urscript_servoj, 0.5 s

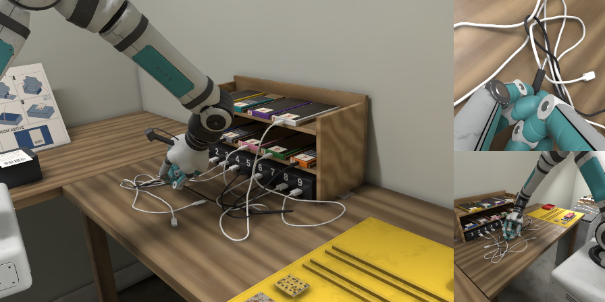R joints 1 30 108 40 67 -33, 513 141 35, -24 60 -77, 97 19 -16, 7, tips 0 -6 145, -21 7 90, 7 10 148, 15 3 115, 9 -7 117. Torso joints 549. Base. Camera 165 -793 459, 45 83 -34, 86 -50 -7
servoj([0.0191, 0.5199, 1.8793, 0.7042, 1.1634, -0.5831])
rq_move(244)
set_thumb([0.000, -0.006, 0.145])
set_index([-0.021, 0.007, 0.090])
set_middle([0.007, 0.010, 0.148])
set_ring([0.015, 0.003, 0.115])
set_little([0.009, -0.007, 0.117])
set_torso([0.549])
set_base([0.000, 0.000, 0.0000])

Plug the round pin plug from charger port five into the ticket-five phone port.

servoj([0.0555, 0.3482, 2.0318, 0.8332, 1.0001, -0.3829])
rq_move(255)
set_thumb([0.000, -0.004, 0.143])
set_index([-0.020, 0.007, 0.093])
set_middle([0.006, 0.006, 0.146])
set_ring([0.014, -0.002, 0.111])
set_little([0.012, -0.003, 0.112])
